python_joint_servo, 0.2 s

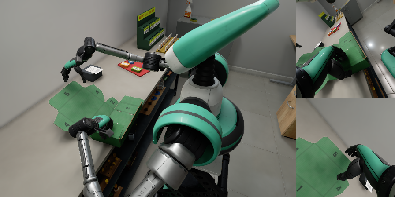R joints 85 11 -54 63 48 -78 22, 670 -18 1085, 4 0 -100, 95 32 4, 84, tips 15 -3 124, 21 96 125, 4 97 125, -12 97 122, -28 98 106. L joints 38 59 -38 118 97 -65 -42, 401 118 941, 2 -17 -99, -13 98 -17, 45, tips 15 -17 124, 21 -77 125, 4 -77 125, -13 -77 121, -27 -79 109. Torso joints 274. Base. Camera 27 545 1594, 28 -72 -63, -92 -39 3
right.servo_j([1.475, 0.196, -0.945, 1.103, 0.829, -1.356, 0.388])
right.gripper.move(0.084)
right.move_thumb(0.015, -0.003, 0.124)
right.move_index(0.021, 0.096, 0.125)
right.move_middle(0.004, 0.097, 0.125)
right.move_ring(-0.012, 0.097, 0.122)
right.move_little(-0.028, 0.098, 0.106)
left.servo_j([0.669, 1.024, -0.668, 2.058, 1.685, -1.131, -0.741])
left.gripper.move(0.045)
left.move_thumb(0.015, -0.017, 0.124)
left.move_index(0.021, -0.077, 0.125)
left.move_middle(0.004, -0.077, 0.125)
left.move_ring(-0.013, -0.077, 0.121)
left.move_little(-0.027, -0.079, 0.109)
torso.move(0.274)
base.move(0.000, 0.000, 0.000)

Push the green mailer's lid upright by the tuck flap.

right.servo_j([1.514, 0.073, -0.948, 0.799, 0.817, -1.205, 0.269])
right.move_index(0.021, 0.097, 0.125)
left.servo_j([0.665, 1.026, -0.667, 2.057, 1.687, -1.128, -0.746])
left.move_thumb(0.015, -0.017, 0.125)
left.move_index(0.021, -0.076, 0.126)
left.move_middle(0.004, -0.078, 0.126)
left.move_ring(-0.012, -0.077, 0.121)
left.move_little(-0.028, -0.079, 0.109)
